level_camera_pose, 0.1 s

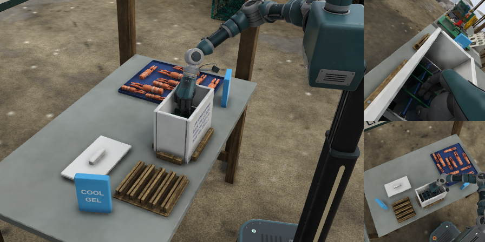R 64 924 1379, 4 100 7, -35 8 -93, 18, tips 14 30 124, 24 63 125, 7 63 125, -10 39 64, -21 39 59. Base. Camera 1063, 2 58 81, 100 -4 0
R516731595504600507465508407018t500500500i500500500m500500500r500500500l500500500 B500500500

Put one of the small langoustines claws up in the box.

R516719595504600507465508407018m500500499
